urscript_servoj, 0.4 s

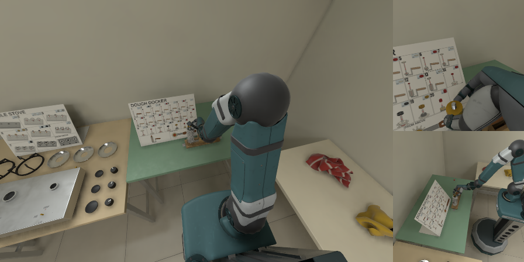R joints -8 16 140 -32 59, 549 104 187, 42 58 -70, 81 -58 0, 14, tips 15 26 124, 15 65 125, 6 45 62. Torso joints 691. Base. Head -10 50. Camera 16 159 778, 63 -11 -77, -17 -98 0
servoj([-0.1366, 0.2755, 2.4484, -0.5655, 1.0383])
rq_move(217)
set_thumb([0.015, 0.026, 0.124])
set_index([0.015, 0.065, 0.125])
set_middle([0.006, 0.045, 0.062])
set_torso([0.691])
set_base([0.000, 0.000, 0.0000])
set_head([-0.1742, 0.8738])

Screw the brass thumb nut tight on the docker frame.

servoj([-0.1613, 0.2360, 2.2082, 0.0057, 0.3746])
rq_move(198)
set_thumb([0.015, 0.021, 0.124])
set_index([0.015, 0.070, 0.125])
set_base([0.000, 0.000, 0.0001])
